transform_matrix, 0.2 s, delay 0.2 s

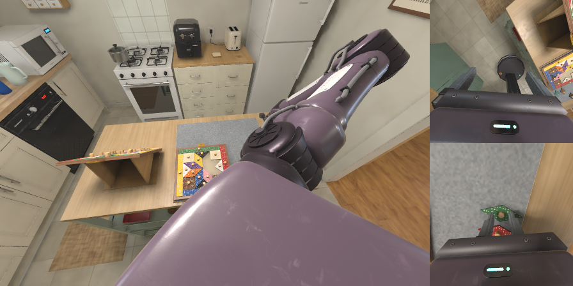R 153 -639 57, 14 -10 -98, -57 -82 0, 32. L 510 222 452, 0 0 -100, 0 -100 0, 110. Base. Head -57 52. Camera 95 -65 718, 33 -51 -79, -84 -54 0
right matrix: 0.809 -0.570 0.142 0.153 -0.561 -0.822 -0.103 -0.639 0.175 0.004 -0.985 0.057; gripper: 0.032
left matrix: 1.000 0.000 -0.002 0.510 0.000 -1.000 0.000 0.222 -0.002 0.000 -1.000 0.452; gripper: 0.110
base: 0.000 0.000 0.000
head: -0.995 0.913

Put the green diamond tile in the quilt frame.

right matrix: 0.805 -0.576 0.139 0.153 -0.567 -0.817 -0.102 -0.639 0.173 0.003 -0.985 0.036; gripper: 0.008
left matrix: 1.000 0.000 -0.002 0.510 0.000 -1.000 -0.001 0.222 -0.002 0.001 -1.000 0.452
